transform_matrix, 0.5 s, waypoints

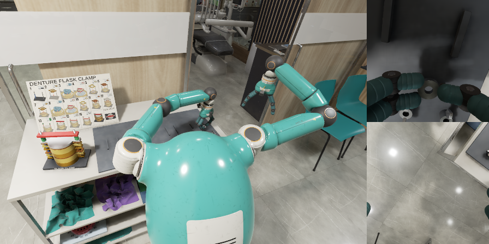R 324 -412 262, 0 0 -100, 67 74 0, 126, tips 0 -75 146, 12 74 147, -12 74 147. L 474 -200 33, 0 0 -100, 34 -94 0, 14, tips 0 18 130, 12 -12 130, -12 -14 131. Base. Camera -423 205 810, 76 -23 -61, -23 -97 8
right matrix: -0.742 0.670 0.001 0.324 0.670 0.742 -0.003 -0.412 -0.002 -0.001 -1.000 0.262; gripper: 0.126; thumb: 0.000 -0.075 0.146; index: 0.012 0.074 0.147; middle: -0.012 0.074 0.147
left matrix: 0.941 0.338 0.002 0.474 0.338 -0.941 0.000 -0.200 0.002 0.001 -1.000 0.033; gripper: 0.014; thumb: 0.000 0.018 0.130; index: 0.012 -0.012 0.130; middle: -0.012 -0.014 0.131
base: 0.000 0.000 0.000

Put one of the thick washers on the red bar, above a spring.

right matrix: -0.742 0.670 0.001 0.324 0.670 0.742 -0.003 -0.412 -0.003 -0.001 -1.000 0.262
left matrix: 0.868 0.497 0.003 0.456 0.497 -0.868 -0.004 -0.095 0.000 0.005 -1.000 0.090; gripper: 0.000; thumb: 0.000 0.015 0.129; index: 0.012 -0.010 0.129; middle: -0.012 -0.012 0.130
